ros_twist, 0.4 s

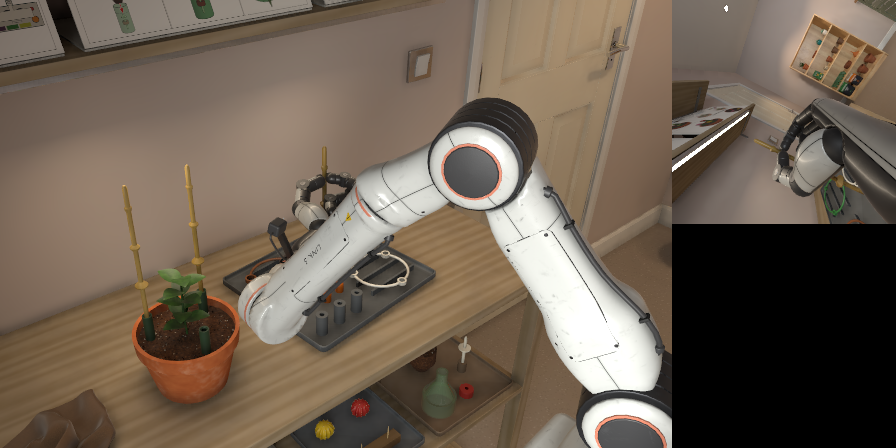R 664 -68 342, 84 -50 21, -52 -86 0, 0, tips 25 53 155, 27 74 157, 9 61 93, -14 58 83, -30 59 75. Camera -91 653 887, 61 -60 -52, -70 -71 1

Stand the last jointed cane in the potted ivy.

twist: {linear: {x: 0.007, y: 0.227, z: 0.071}, angular: {x: -0.01, y: 0.00, z: 0.21}}
gripper: {position: 0.000}
thumb: {thumb_x: 0.000, thumb_y: 0.000, thumb_z: 0.000}
index: {index_x: 0.000, index_y: 0.000, index_z: 0.000}
middle: {middle_x: 0.000, middle_y: 0.005, middle_z: -0.010}
ring: {ring_x: 0.000, ring_y: 0.002, ring_z: -0.008}
little: {little_x: -0.001, little_y: 0.002, little_z: -0.006}
